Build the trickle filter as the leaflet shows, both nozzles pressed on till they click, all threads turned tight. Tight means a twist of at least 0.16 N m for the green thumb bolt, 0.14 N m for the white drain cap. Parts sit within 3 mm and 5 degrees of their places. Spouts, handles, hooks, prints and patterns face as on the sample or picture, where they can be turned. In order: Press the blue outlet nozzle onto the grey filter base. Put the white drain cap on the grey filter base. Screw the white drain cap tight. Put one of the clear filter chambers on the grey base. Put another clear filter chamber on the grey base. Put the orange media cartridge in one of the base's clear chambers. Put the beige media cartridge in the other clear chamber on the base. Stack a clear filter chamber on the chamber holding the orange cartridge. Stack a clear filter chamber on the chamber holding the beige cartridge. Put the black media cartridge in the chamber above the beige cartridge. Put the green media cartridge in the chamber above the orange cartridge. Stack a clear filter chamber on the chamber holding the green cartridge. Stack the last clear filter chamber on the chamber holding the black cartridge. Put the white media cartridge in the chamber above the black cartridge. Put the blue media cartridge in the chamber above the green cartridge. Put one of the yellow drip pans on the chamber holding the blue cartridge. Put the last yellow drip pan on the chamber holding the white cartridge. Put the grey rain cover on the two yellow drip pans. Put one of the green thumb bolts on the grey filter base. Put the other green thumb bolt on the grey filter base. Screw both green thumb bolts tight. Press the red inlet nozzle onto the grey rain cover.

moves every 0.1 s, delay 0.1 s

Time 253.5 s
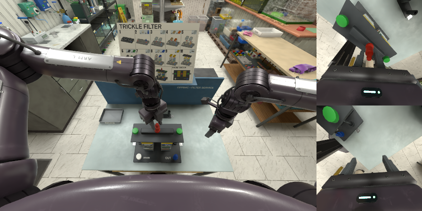C554 R563627305500600500558500582080e621539264 L497620305509599489577500564030e421531299 E500552

L499499499509500507500
L499499499506500505500e516486498
hold
hold
L498499499500500500470
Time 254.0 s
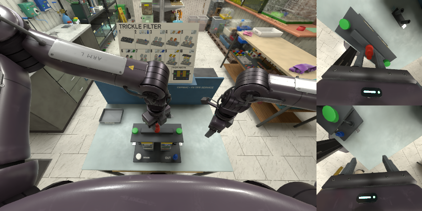C554 R563627305500600500558500582080e620539264 L497620305500600500577500564030e427524299 E500552

hold
hold
hold
hold
hold
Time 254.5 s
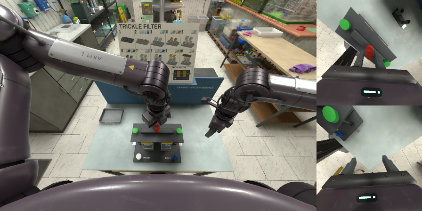C554 R563627305500600500558500582080e621539264 L497620305500600500577500564030e427524299 E500552

L499500499
hold
hold
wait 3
L499502499
L499505499
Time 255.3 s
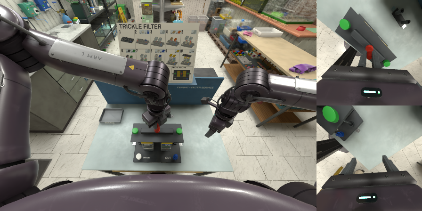C554 R563627305500600500558500582080e621539264 L497620305500600500577500564014e427524299 E500552

L499508499
L499509498
L499510498
L499512498
L499513499
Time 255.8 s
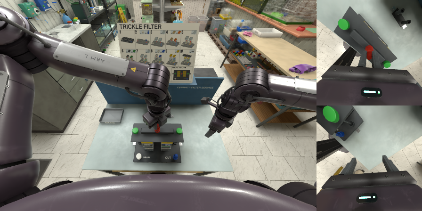C554 R563627305500600500558500582080e621539264 L497622306500600501577500564014e428526300 E500552

L499512499
L498512498
hold
L498508498
L498504498
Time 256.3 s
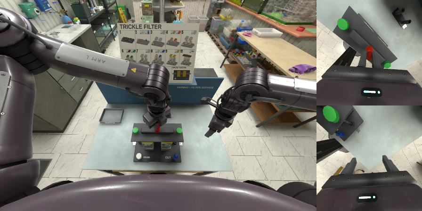C554 R563627306500600500558500582080e621539265 L497622306500600500577500564014e428526300 E500552

L498501498
L498498498
L499497498
hold
hold
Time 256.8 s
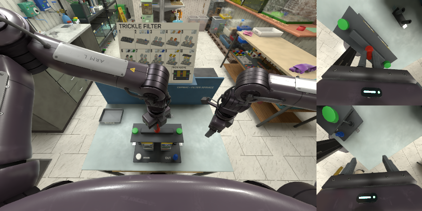C554 R563627305500600500558500582080e621539264 L497622305500600500577500563014e428526299 E500552

hold
hold
L499497498
hold
hold
L499496498500500500515
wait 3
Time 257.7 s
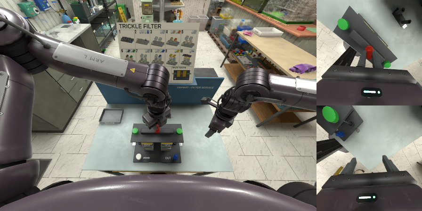C554 R563627305500600500558500582080e621539263 L497621305500600500577500563030e427526299 E500552

hold
hold
L498495500e501495498
L498485499
L495479498
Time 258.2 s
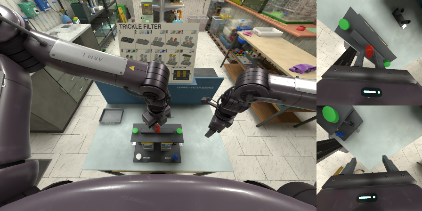C554 R563627305500600500558500582080e621539264 L497618305500600500577500563029e427523298 E500552

L488480498e488488491
L476486498500500500540e479487487
L462492498500500500540e467493485
L452496499500500500540e457500482
L447498499500500500540e455504479
